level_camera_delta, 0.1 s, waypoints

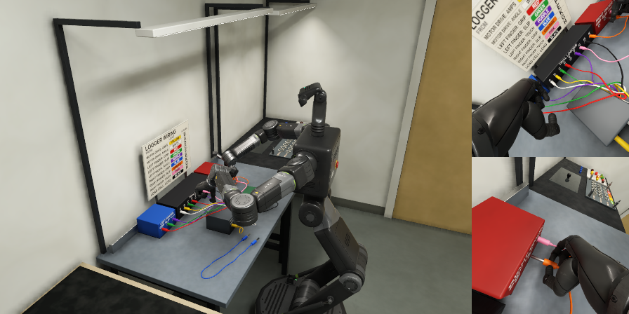R -73 1098 2009, -32 95 3, 43 12 89, 2, tips 18 34 106, 19 57 108, 6 46 62, -10 43 55, -23 42 50. L -142 948 1522, 0 100 0, 73 0 -68, 17, tips 16 -25 106, 17 -69 107, 6 -44 75, -10 -40 66, -22 -39 60. Base. Camera 1947, 0 43 90, 100 1 0

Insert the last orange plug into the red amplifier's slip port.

R491500504500500500499t501511495i502490494m500500500r500499500l500500500 L500500500500500500499t500499500i500501500m500500500r500500500l500500500 B500501500
